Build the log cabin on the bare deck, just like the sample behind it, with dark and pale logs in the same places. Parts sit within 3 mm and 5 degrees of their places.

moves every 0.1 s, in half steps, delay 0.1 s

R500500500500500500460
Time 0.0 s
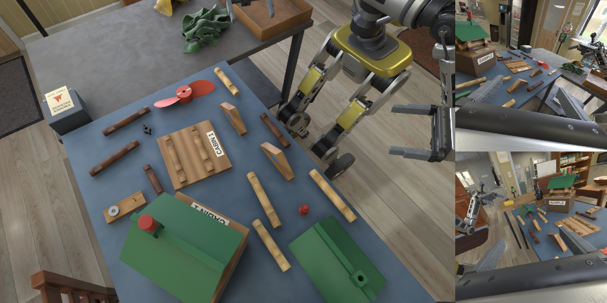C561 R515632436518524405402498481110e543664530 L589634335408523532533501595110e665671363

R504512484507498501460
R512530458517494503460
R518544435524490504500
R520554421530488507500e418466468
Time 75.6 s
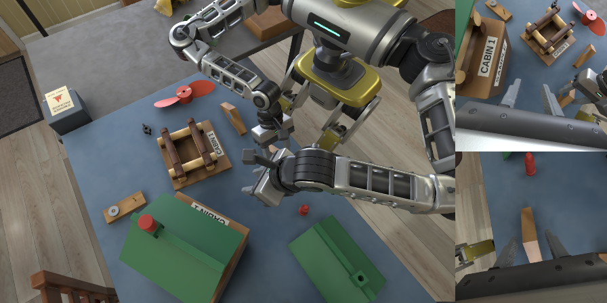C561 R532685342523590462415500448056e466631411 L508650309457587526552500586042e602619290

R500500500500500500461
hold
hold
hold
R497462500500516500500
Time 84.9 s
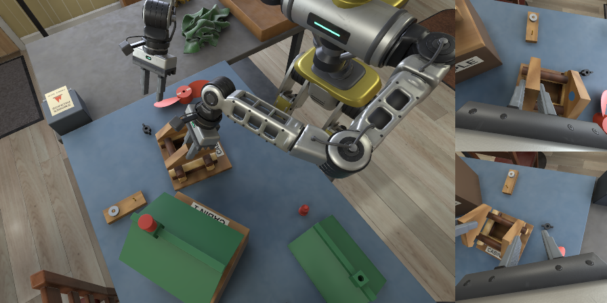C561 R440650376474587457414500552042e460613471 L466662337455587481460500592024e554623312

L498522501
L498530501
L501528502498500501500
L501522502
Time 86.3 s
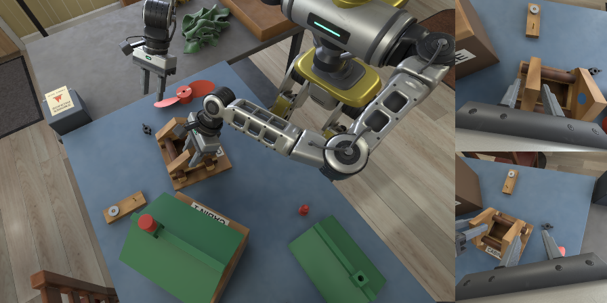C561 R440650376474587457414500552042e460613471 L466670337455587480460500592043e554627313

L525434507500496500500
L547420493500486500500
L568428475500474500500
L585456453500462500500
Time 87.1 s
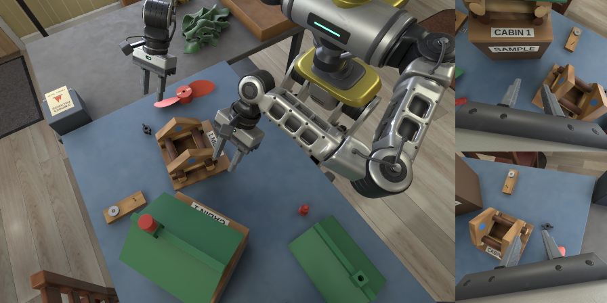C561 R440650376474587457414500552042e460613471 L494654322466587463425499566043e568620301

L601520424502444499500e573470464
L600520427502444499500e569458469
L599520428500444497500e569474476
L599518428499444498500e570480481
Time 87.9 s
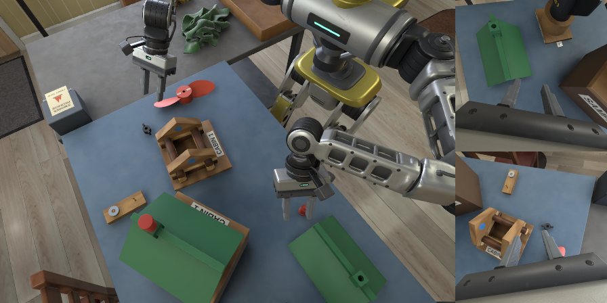C561 R440650376474587457414500552042e460613471 L541663287508587451402500482043e604613289

L594516436502448499500e568504502
L581514445500454500500
L564512458499464498500
L535506477499480498500
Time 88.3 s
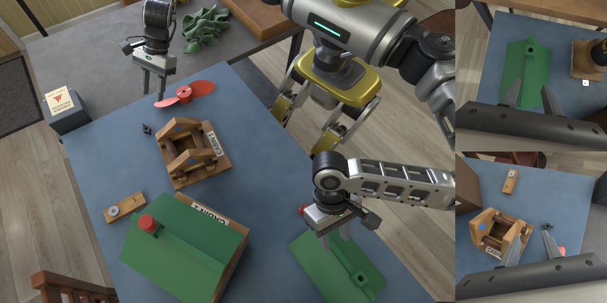C561 R440650376474587457414500552042e460613471 L559666275525587457414500450043e617614290

hold
hold
hold
hold
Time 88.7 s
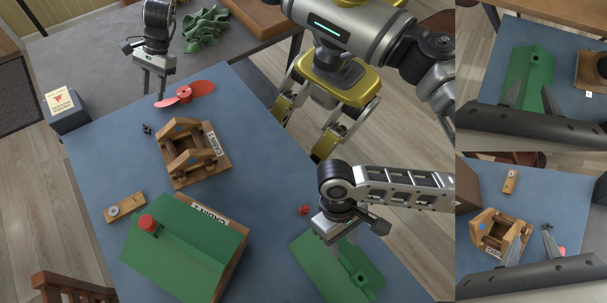C561 R440650376474587457414500552042e460613471 L561667274527587458415500447043e618614290

L504522492
L510542483
L512548479
L511542482
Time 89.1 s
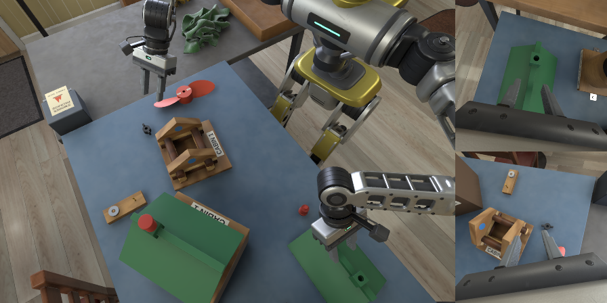C561 R440650376474587457414500552042e460613471 L562672271527587458415501447043e618615290

L508530487
L504520492
L502510496
L502504499
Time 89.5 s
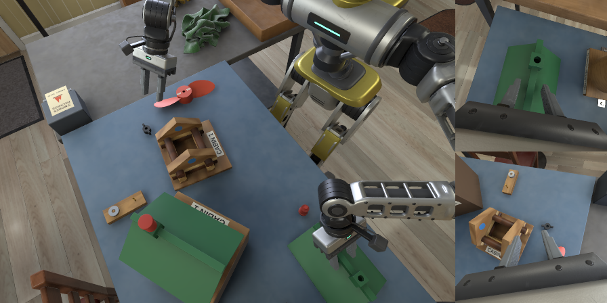C561 R440650376474587457414500552042e460613471 L563679269527587458415501447043e620618290

hold
hold
L500500500501500502460
L500500500501500502460
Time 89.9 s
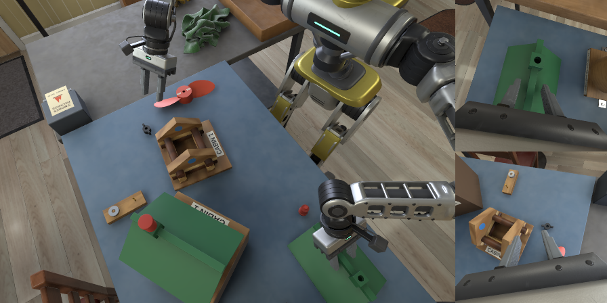C561 R440650376474587457414500552042e460613471 L564679269526587458415500447038e620618290

L500500500500500500462
hold
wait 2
R500466500 L497482500500522500500
R500432500 L494462499500544500500
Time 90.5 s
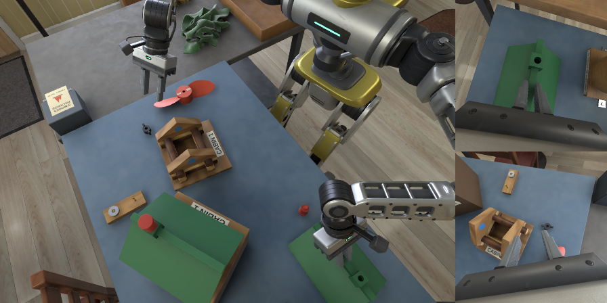C561 R440650376474587457414500552042e460613471 L564679269526587458415500447014e620618291

R500418500 L491448501498554501500
R500428500 L485446506500558500500
R500458500 L478442514500560500500
R500486500 L473440524500560500500
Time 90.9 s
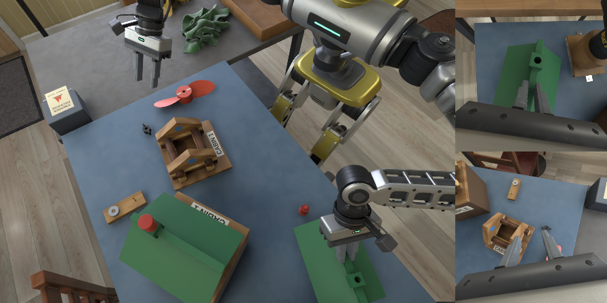C561 R440634376474587457414500552042e459609468 L561669269508587451401500484014e629614292

L466438535500560500500
Re502500499 L459436545500560500500e510476503
L450432557498558501500
L442430567498558501500
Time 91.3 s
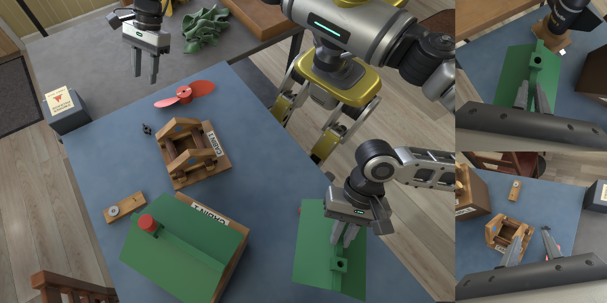C561 R440632376474587457414500552042e459609467 L553653279482587454406500535014e633608294

L440430571500560500500
L440430571500560500500
L438434570498560501500
L435442570498560501500e459472491
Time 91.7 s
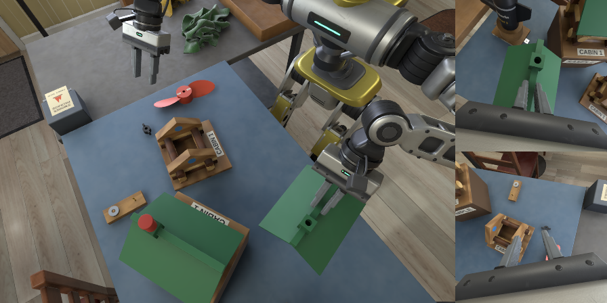C561 R440632376474587457414500552042e459609467 L539638294463586466432500573014e626604292

Re501498502 L431456568500560500500
L425472567501560502500
L417490566501560502500
L413506564500560500500
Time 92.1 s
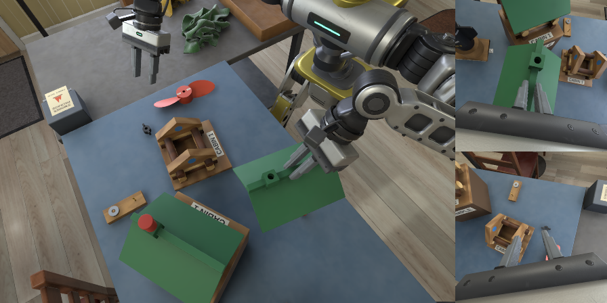C561 R440632376474587457414500552042e459608468 L526629308452586483467500594014e617600290

L409516562500560500500
L406522561500560500500
L406526561500560500500
L408526560500558500500
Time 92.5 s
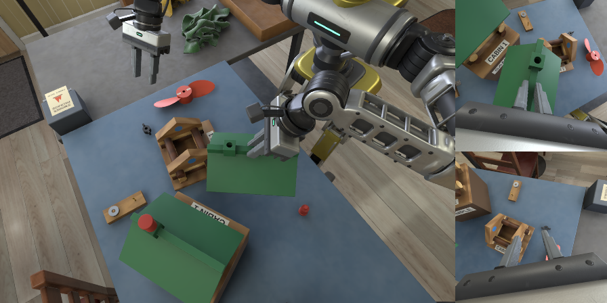C561 R440632376474587457414500552042e459608468 L503633324451587510519500598014e591603291

L409524559501558502500
L409524559500560503500
L409526559498560501500
L412526557499558498500
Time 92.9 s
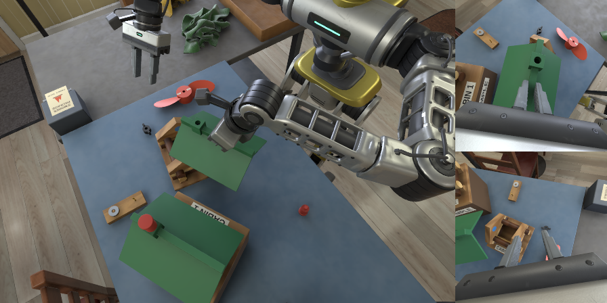C561 R440632376474587457414500552042e459608468 L485638336459586529556499583014e574607296

L419528552500554500500
L427532546498550501500
L443542537498540501500
L460554524498526501500
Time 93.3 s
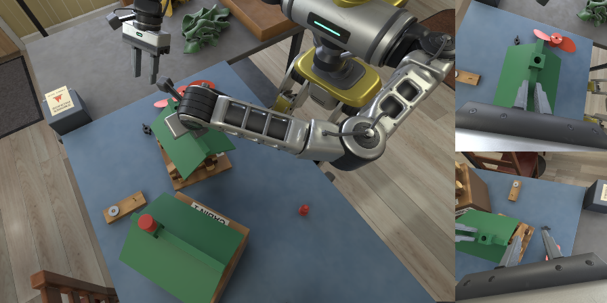C561 R440632376474587457414500552042e459608468 L467644348475587543585499552014e551610313

L478548511498514501500
L492524503500506500500
hold
hold
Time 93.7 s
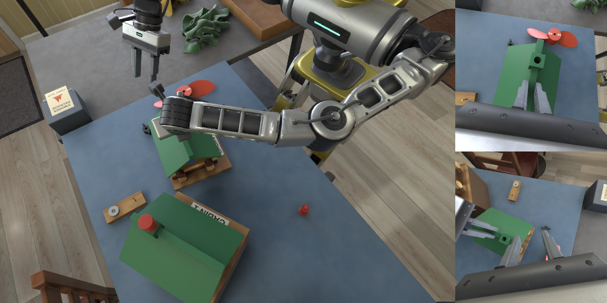C561 R440632376474587457414500552042e459608468 L461653352480587546592500540014e544613323

L502512499
L499524498
L499528498
L500524500
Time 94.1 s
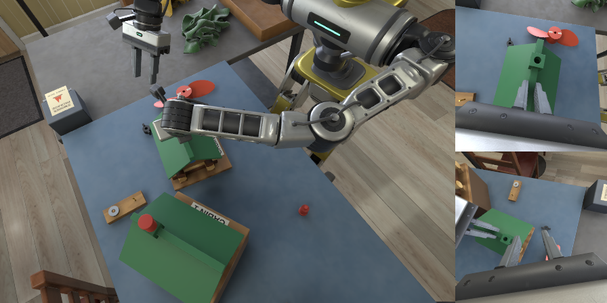C561 R440632376474587457414500552042e459608468 L461657352480587546592500540014e544615323

L500518500
L500512500
L500506500
L500504500500500500518
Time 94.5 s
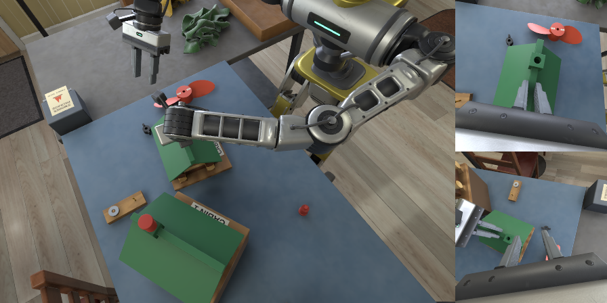C561 R440632376474587457414500552042e459608468 L461660352480587546592500540014e544617323

hold
hold
hold
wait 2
L511470487500498500500
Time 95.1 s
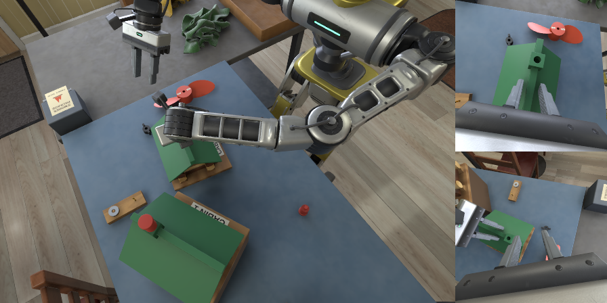C561 R440632376474587457414500552042e459608468 L461661352480587546592500540032e544617323

L526444474500494500509
L550454461500486500500
L573480454500480500500
L589500450500476500500
